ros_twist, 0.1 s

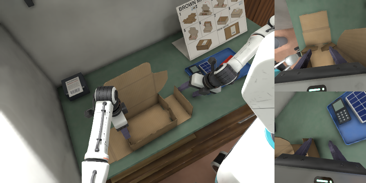R 445 -125 42, 53 10 -85, -66 -57 -48, 75. L 513 224 89, 1 -1 -100, 96 -28 1, 79. Base. Camera 146 326 833, 50 -30 -81, -67 -72 -15

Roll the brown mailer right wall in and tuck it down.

right_twist: {linear: {x: -0.039, y: 0.021, z: 0.026}, angular: {x: 0.24, y: -0.24, z: -0.61}}
right_gripper: {position: 0.083}
left_twist: {linear: {x: 0.000, y: 0.000, z: 0.000}, angular: {x: 0.00, y: 0.00, z: 0.00}}
left_gripper: {position: 0.080}
cmd_vel: {linear: {x: 0.000, y: 0.000}, angular: {z: 0.00}}
